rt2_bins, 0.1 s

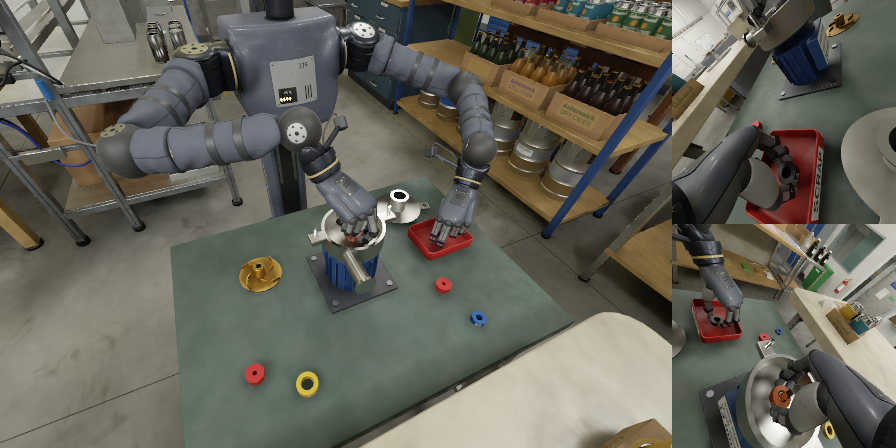R 576 -61 142, 0 0 -100, 85 53 0, 24, tips 15 26 124, 24 64 126, 6 66 125, -10 43 56, -22 42 51. L 585 185 19, 0 0 -100, -58 81 0, 24, tips 14 -25 125, 24 -64 126, 6 -64 126, -10 -43 56, -22 -42 51. Camera 939 -285 591, -63 32 -71, 44 90 1

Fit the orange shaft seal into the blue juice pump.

0 128 128 128 128 128 128 231 128 128 128 128 128 128 128 128 128 128 128 128 128 128 128 128 128 128 128 128 128 231 128 128 128 128 128 128 128 128 128 128 128 128 128 128 128
